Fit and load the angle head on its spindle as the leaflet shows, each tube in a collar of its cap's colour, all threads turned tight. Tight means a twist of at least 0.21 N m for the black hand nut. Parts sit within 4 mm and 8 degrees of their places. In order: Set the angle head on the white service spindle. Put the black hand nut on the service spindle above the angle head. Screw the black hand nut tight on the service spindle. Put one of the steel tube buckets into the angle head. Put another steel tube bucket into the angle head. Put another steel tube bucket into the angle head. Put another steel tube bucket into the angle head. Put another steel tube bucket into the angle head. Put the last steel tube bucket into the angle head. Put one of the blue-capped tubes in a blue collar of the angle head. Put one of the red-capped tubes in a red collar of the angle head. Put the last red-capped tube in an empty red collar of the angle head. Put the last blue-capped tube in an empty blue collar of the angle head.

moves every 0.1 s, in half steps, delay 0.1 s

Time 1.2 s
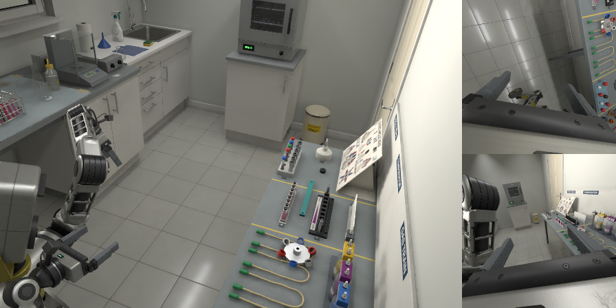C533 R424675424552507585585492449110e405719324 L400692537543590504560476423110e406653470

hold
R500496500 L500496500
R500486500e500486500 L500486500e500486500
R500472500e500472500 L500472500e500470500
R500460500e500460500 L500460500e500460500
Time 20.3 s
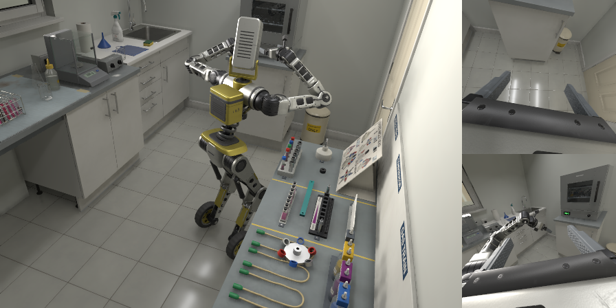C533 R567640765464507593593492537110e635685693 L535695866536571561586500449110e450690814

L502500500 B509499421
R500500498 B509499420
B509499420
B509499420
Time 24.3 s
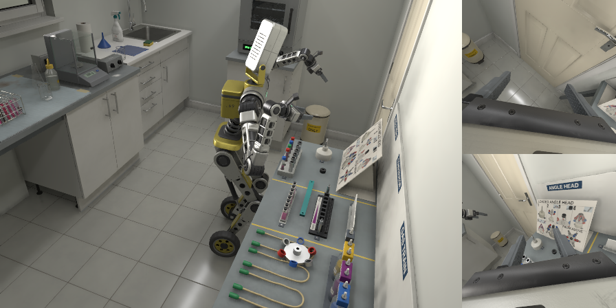C533 R601675621585531543541513410056e542727589 L663695804569571513519500402110e572690832

R485560396500532518500e432524516
R485560396500534516500e430518516
R485560396500534516500e429512518
R485560396500532516500e446508517
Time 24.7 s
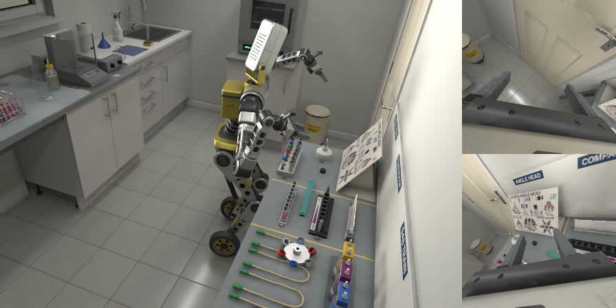C533 R597688599588542521516516403056e529733593 L663695804569571513519500402110e572691832

R485560396498532516500
R485560398498532516500
R485560400500532516500
R487562400500532516500
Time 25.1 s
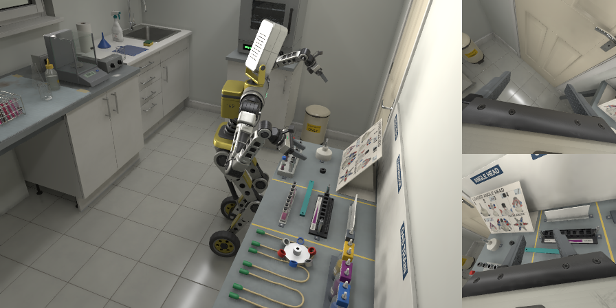C533 R594701576585552500490516402056e520736597 L663695804569571513519500402110e572691832

R487560398498532516500
R487560398498530514500
R487560400500528514500
R489560402500528514500
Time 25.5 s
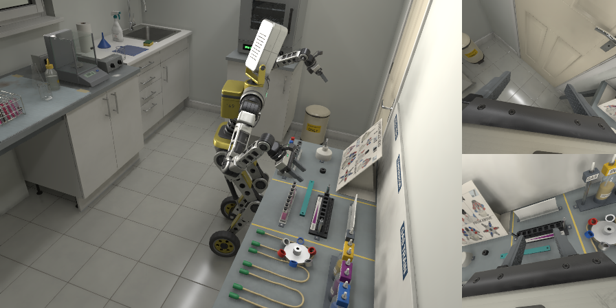C533 R590714553577561481467513407056e516736598 L663695804569571513519500402110e572691832

R489560402498528512500
R489560402498526512500
R489560402500524512500
R491562404500522510500
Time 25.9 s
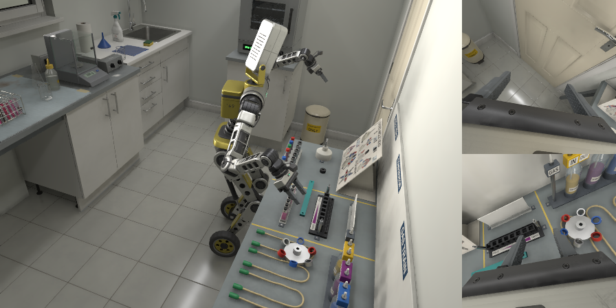C533 R587728531565568467448508415056e516733596 L663695804569571513519500402110e572691832

R490564406498522510500
R490564408498520510500
R492564410498518508500e531482479
R492564420498516506500e535484481
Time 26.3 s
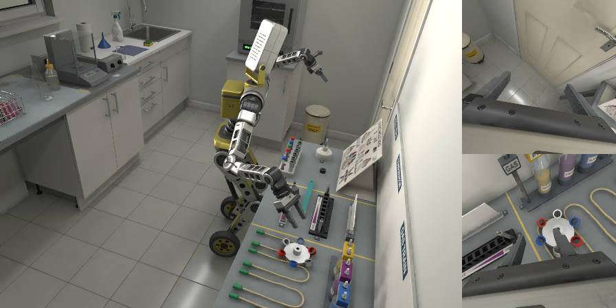C533 R585742511554573457435503424056e519729592 L663695804569571513519500402110e572691832

R494560436498512504500e530486485
R497544458498508502500
R501532478500506502500
R502516490
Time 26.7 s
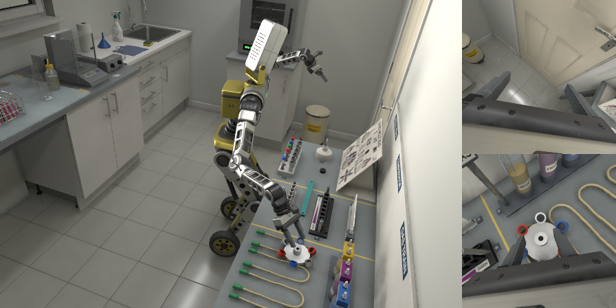C533 R583754499548574453430500429056e525726588 L663695804569571514519500402110e572690832

hold
hold
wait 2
R504510500500500500496
R508520502
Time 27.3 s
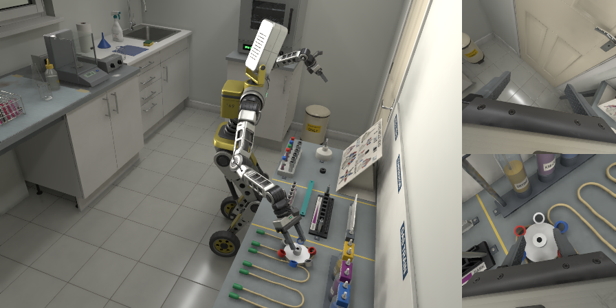C533 R583755498547574452429500430056e526726588 L663695804569571514519500402110e572690832

R508532502
R504536500
R500534500
R500524500
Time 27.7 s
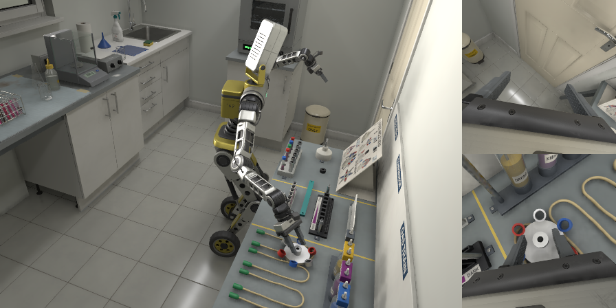C533 R585761498547574453429500430052e527727589 L663695804569571514519500402110e572690832

R500512500
hold
hold
R500500500500500500460
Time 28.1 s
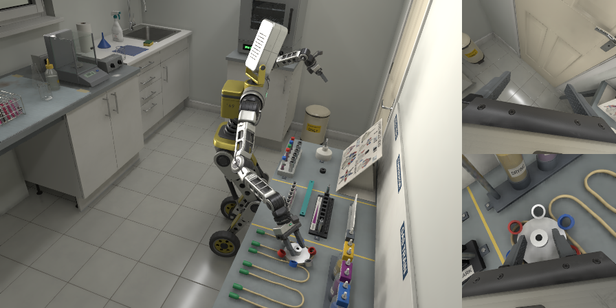C533 R585765498547574453429500430052e528728589 L663695804569571514519500402110e572690832

R500500500500500500460
R500500500500500500460
R500500500500500500469
R500498500
R500486500
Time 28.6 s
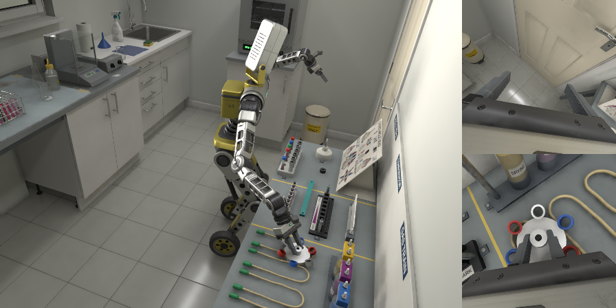C533 R585765498547574453429500430031e528728589 L663695804569571514519500402110e572690832

R500466500
R500434500498498500500
R502412504498494498500e492480488
R509404522500490498500e490484492
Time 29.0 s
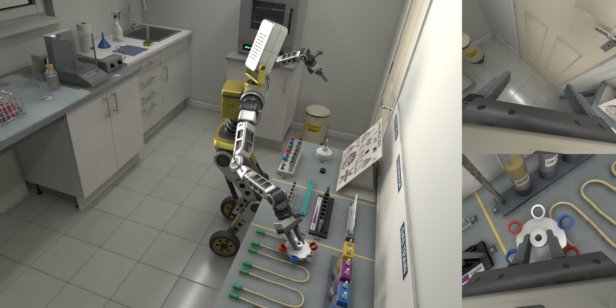C533 R585755498547574453430500429031e526726588 L663695804569571514519500402110e572690832

R517408544500488500500e484490498
R524422565500488500500e482502506
R530436581500486500500
R534452591500484500500
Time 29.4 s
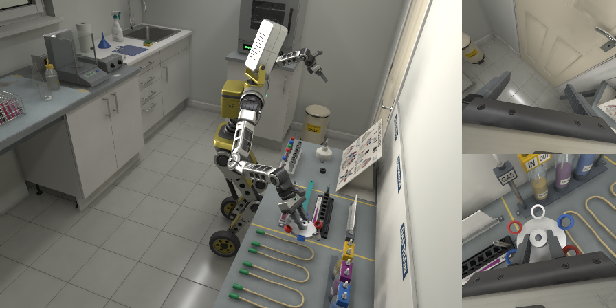C533 R589737509551574457436500423031e523724587 L663695804569571514519500402110e572690832

R535460597500482500500
R537468599500482498500
R539472601500482498500
R539478603502480500500
